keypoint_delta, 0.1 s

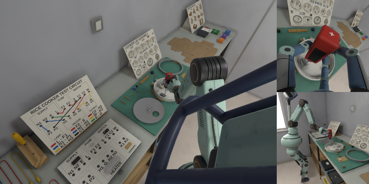R 251 769 813, -9 37 93, 100 0 10, 35, tips 0 -37 147, 14 15 142, -11 15 141. Base. Camera 967, 3 74 67, 100 -4 0

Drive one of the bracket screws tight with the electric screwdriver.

R500504500517502501487501498t500524492i497484496m504487496 B500500500
